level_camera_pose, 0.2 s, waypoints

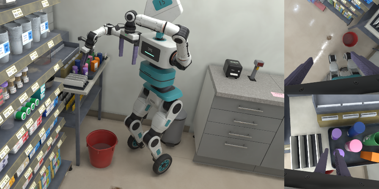R -381 818 1843, -29 95 11, 36 0 93, 22. L -25 571 1444, 0 100 0, -62 0 78, 128. Base. Camera 952, 6 49 87, 99 -12 0
R405705711471595511536500593022 L494643611500600500438500578128 B500500500

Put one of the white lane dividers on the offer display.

R404707703465593508523500597022
